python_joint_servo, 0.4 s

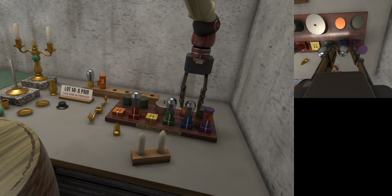R joints 36 35 27 70 0 48 -35, 587 -401 132, 0 0 -100, -2 -100 0, 50. Torso joints 273. Camera -91 -339 423, 90 15 -40, 19 -98 8
arm.servo_j([0.626, 0.604, 0.471, 1.225, 0.005, 0.834, -0.605])
arm.gripper.move(0.050)
torso.move(0.273)

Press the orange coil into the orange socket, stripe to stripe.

arm.servo_j([0.544, 0.581, 0.422, 1.195, 0.007, 0.935, -0.867])
arm.gripper.move(0.046)
